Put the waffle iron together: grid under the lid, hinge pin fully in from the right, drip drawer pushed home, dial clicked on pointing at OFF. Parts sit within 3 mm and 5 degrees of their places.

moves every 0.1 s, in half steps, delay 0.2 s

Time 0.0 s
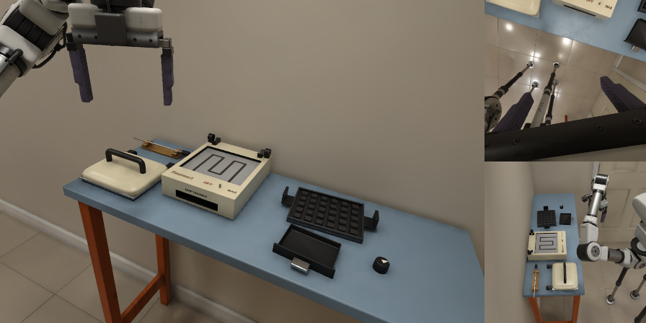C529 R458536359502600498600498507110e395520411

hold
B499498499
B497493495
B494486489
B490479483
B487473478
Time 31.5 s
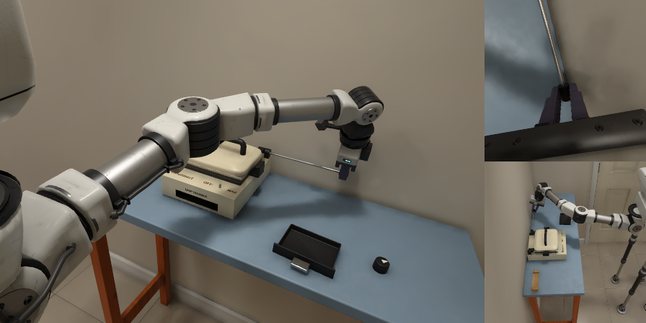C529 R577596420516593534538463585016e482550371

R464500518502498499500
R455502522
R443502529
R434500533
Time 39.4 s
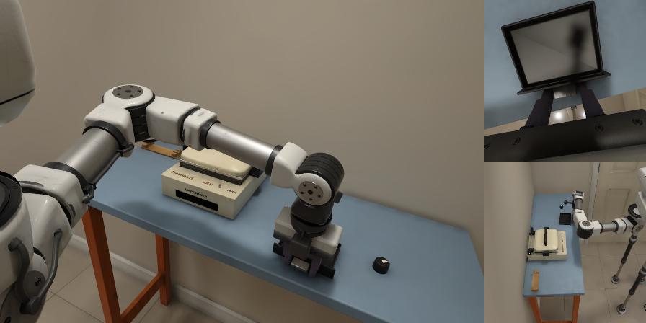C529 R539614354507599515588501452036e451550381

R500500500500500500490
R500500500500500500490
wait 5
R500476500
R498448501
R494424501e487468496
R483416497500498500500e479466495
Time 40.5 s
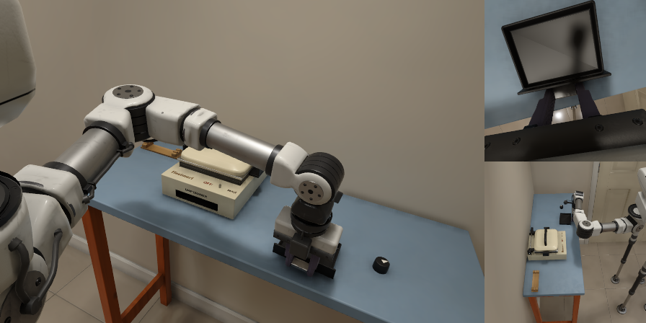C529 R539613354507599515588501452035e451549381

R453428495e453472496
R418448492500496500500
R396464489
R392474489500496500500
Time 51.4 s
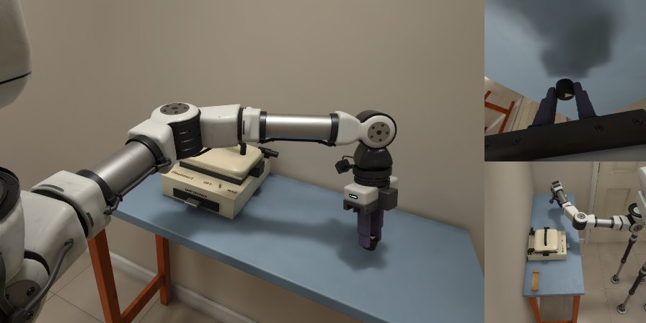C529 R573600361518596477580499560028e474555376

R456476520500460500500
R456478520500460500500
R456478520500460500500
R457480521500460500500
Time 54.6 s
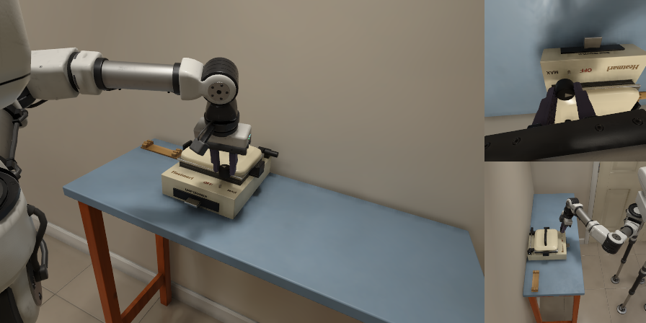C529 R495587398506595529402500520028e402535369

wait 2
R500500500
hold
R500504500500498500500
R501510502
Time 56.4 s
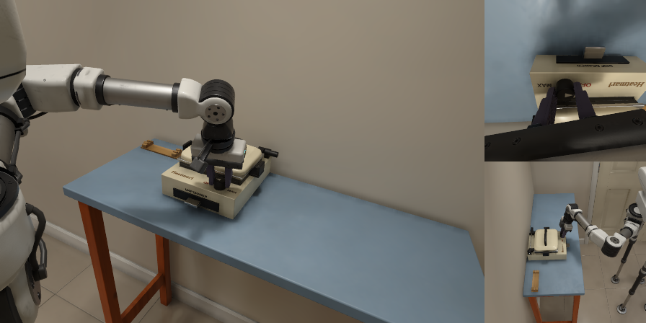C529 R494596399504595530401500515028e401540371

R500534500
R501502502500500500500
R500502500498500501500
hold
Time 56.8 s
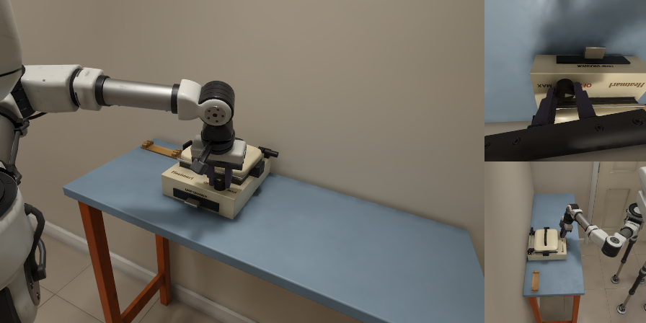C529 R494597399505595531401500515028e401540371

hold
hold
hold
R500498500498500501500
R500494500
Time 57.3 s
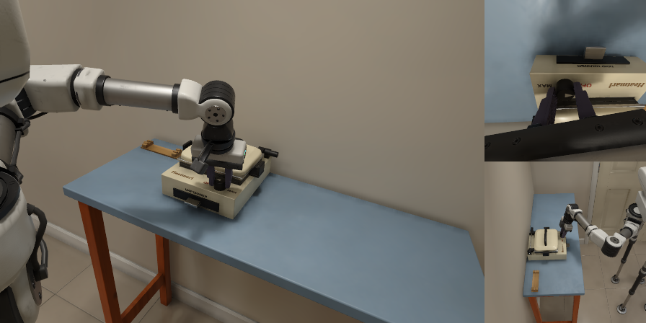C529 R494597399504595530401500515028e401540371

hold
hold
R500500500
hold
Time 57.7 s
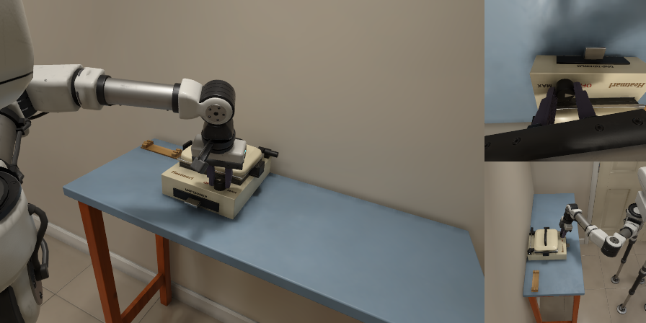C529 R494597399504596529401500515028e401540371

hold
hold
R500500500500500500510
R500500500500500500508
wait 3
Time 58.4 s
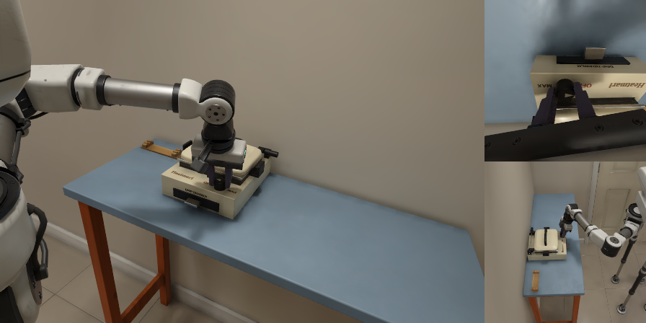C529 R494597399504596529401500515028e401540371

hold
R499488498
R499460498
R496430493500500500534
R490412480
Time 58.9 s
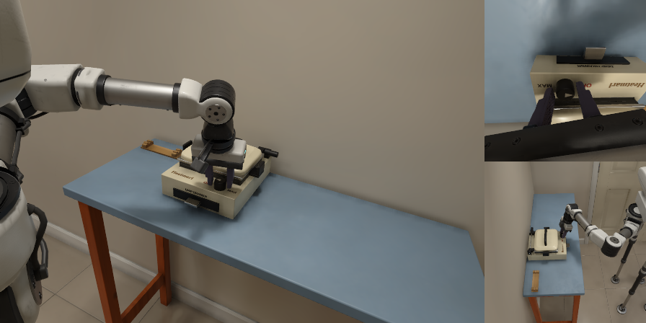C529 R494596399504596529401500515036e401540371

R484406463
R479402450
R478408446
R481422453
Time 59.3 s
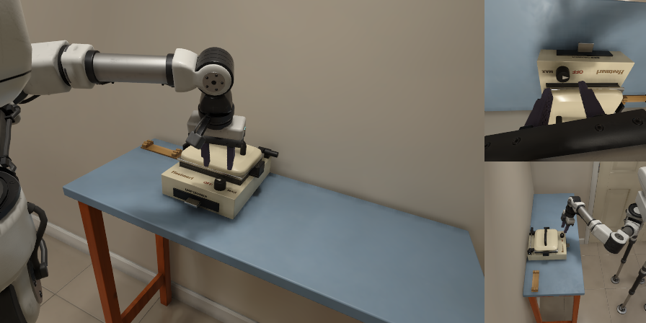C529 R492580395505596529401500515050e400532367

R486446467
R492474484
R498494496
hold
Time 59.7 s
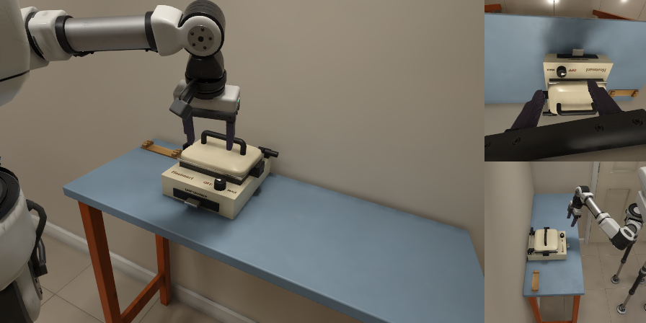C529 R488563385505595529401500515070e396525361

hold
hold
hold
R500500500
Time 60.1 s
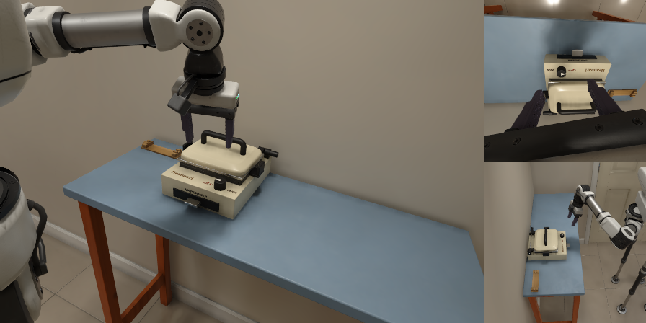C529 R488563385504596529401500515070e396524361

hold
hold
hold
hold
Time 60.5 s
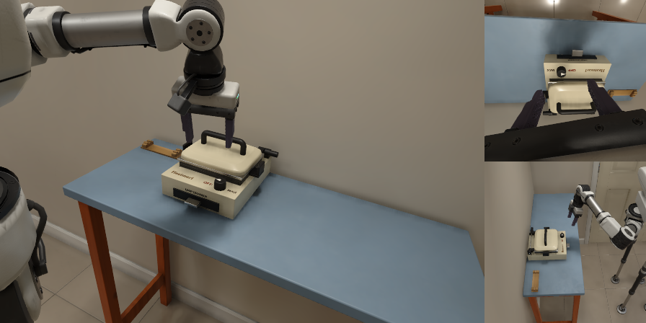C529 R488563385504596529401500515070e396524361

hold
hold
hold
hold
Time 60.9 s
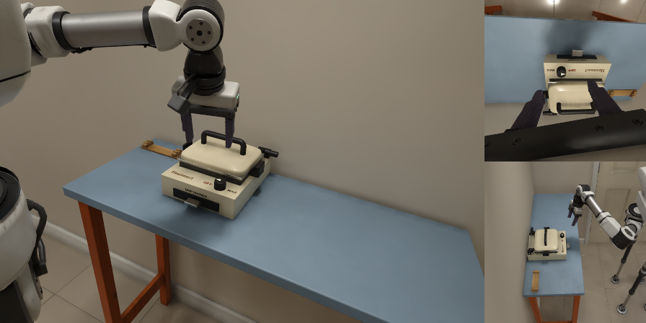C529 R488563385504596529401500515070e396524361

done
